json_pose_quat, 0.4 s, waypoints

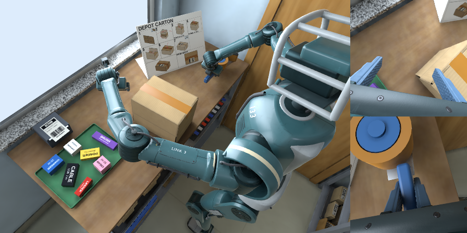R 445 -412 78, -1 -51 -86, -100 0 1, 22. L 668 127 238, 33 -37 -87, -74 -67 1, 100. Base. Camera 100 554 1038, 28 -49 -82, -79 -60 9
{"right": {"position": [0.445, -0.412, 0.078], "rotation": [0.190, 0.684, -0.680, 0.183], "gripper": 0.022}, "left": {"position": [0.668, 0.127, 0.238], "rotation": [0.107, 0.883, -0.393, 0.234], "gripper": 0.100}, "base": [0.000, 0.000, 0.000]}

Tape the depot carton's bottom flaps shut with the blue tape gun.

{"right": {"position": [0.445, -0.411, 0.090], "rotation": [0.193, 0.682, -0.680, 0.188], "gripper": 0.000}, "left": {"position": [0.607, 0.093, 0.243], "rotation": [0.104, 0.887, -0.375, 0.249], "gripper": 0.103}}
